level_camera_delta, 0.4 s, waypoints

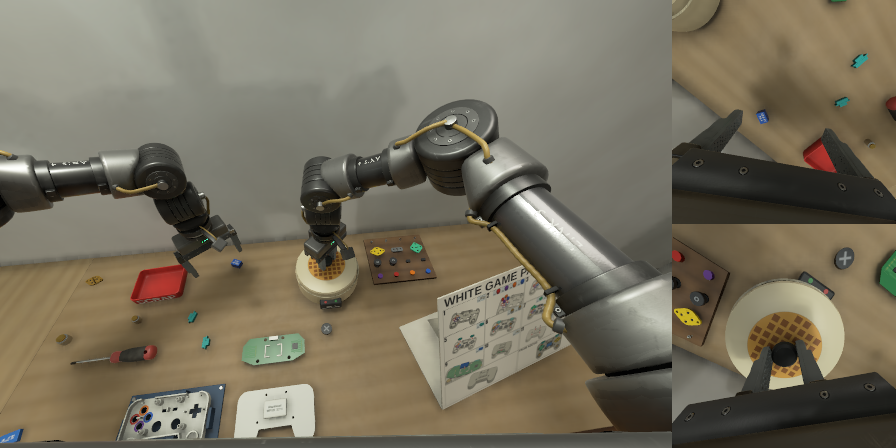R -24 597 383, 1 100 1, -63 1 -78, 33. L -315 568 369, 0 100 0, -76 0 -65, 110. Base. Camera 700, 0 76 66, 100 0 0

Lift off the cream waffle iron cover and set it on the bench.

R501499478500500501467 L501500502 B500500500
